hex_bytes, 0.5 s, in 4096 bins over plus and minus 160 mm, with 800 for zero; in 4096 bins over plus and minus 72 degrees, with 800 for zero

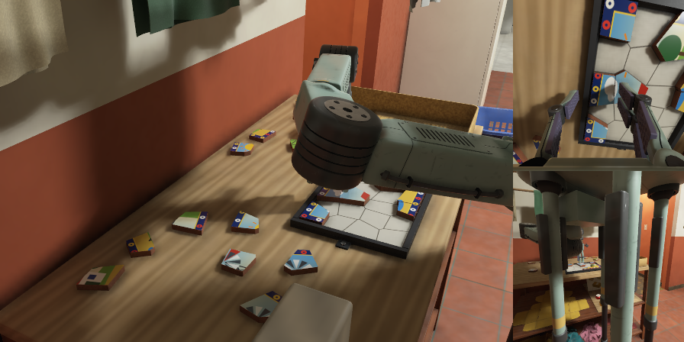R 154 511 936, 0 100 0, 95 0 -32, 64. Base. Camera 560, 0 47 88, 100 0 0

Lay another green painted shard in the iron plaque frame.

32A4057AF8028017F2485800800800
